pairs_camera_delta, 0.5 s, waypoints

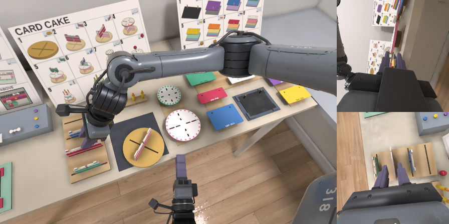R -255 86 590, -55 58 61, -36 -82 45, 27. L 40 159 637, -2 -86 50, -5 50 86, 20. Base. Camera 646, 5 -50 -86

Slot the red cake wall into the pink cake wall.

R: position x=-1 y=+17 z=+30 grip=-12 | L: position x=+0 y=+0 z=+0 | base forward=+0 left=+0 turn_left=+0.0
